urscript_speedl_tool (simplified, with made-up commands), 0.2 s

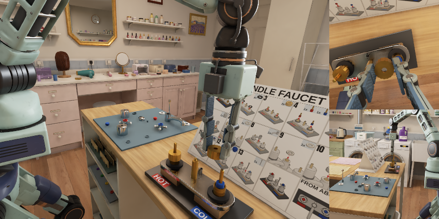R 126 207 382, 0 100 0, 66 0 -75, 34. Base. Camera 362, 1 31 95, 100 -3 0

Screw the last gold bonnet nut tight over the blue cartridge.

speedl(in_tool([-0.063, 0.125, 0.047, -0.01, -0.02, 0.11]), a=5)
rq_move(209)
set_base([0.000, 0.000, 0.00])
